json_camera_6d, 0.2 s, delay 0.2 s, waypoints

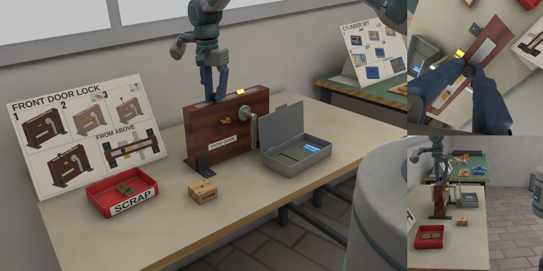R 22 -120 1091, 8 90 43, -82 -19 54, 23. Camera 1379, -7 -89 -44
{"arm": {"position": [0.022, -0.120, 1.091], "rotation": [-0.567, 0.396, -0.722, -0.820, -0.191, 0.539], "gripper": 0.023}}

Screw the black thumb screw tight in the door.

{"arm": {"position": [0.031, -0.122, 1.095], "rotation": [-0.995, 0.095, -0.010, -0.051, -0.440, 0.897], "gripper": 0.000}}
